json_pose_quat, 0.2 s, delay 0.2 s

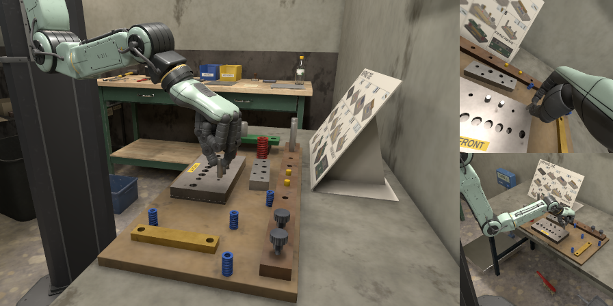R 528 328 106, 4 4 -100, 74 67 6, 0, tips 19 43 148, 23 68 149, 8 54 76, -13 51 67. Base. Camera 1065 107 321, -86 39 -33, 41 91 2
{"arm": {"position": [0.528, 0.328, 0.106], "rotation": [0.013, 0.402, 0.915, 0.026], "gripper": 0.000, "thumb": [0.019, 0.043, 0.148], "index": [0.023, 0.068, 0.149], "middle": [0.008, 0.054, 0.076], "ring": [-0.013, 0.051, 0.067]}, "base": [0.000, 0.000, 0.000]}

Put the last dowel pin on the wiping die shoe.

{"arm": {"position": [0.476, 0.300, 0.095], "rotation": [0.010, 0.402, 0.915, 0.023], "thumb": [0.022, 0.059, 0.143], "index": [0.025, 0.053, 0.143], "middle": [0.008, 0.054, 0.075]}}
